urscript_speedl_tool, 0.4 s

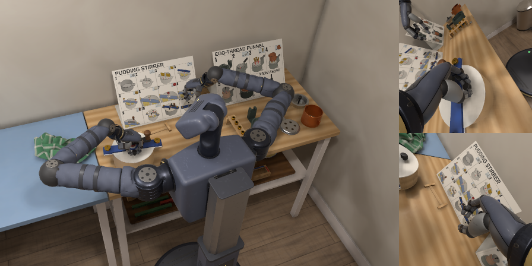R 40 1317 1478, 0 100 0, -84 0 55, 25, tips 15 27 125, 24 67 126, 6 66 126, -10 40 66, -21 39 60. L -210 1405 1212, 0 100 0, -85 0 -53, 14, tips 16 -32 124, 24 -60 125, 6 -62 125, -10 -43 56, -22 -41 51. Base. Camera 1520, 4 72 69, 100 -6 0

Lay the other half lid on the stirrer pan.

speedl(in_tool([0.000, 0.000, 0.000, 0.00, 0.00, 0.00]), a=5) # right
rq_move(188) # right
set_thumb([0.000, 0.000, 0.000]) # right
set_index([0.000, 0.000, 0.000]) # right
set_middle([0.000, 0.000, 0.000]) # right
set_ring([0.000, 0.000, 0.000]) # right
set_little([0.000, 0.000, 0.000]) # right
speedl(in_tool([0.001, 0.000, 0.001, 0.00, 0.00, 0.00]), a=5) # left
rq_move(214) # left
set_thumb([-0.002, 0.028, 0.006]) # left
set_index([0.002, -0.015, 0.004]) # left
set_middle([0.000, -0.015, 0.003]) # left
set_ring([0.000, 0.000, 0.000]) # left
set_little([0.000, 0.000, 0.000]) # left
set_base([0.000, 0.000, 0.000])
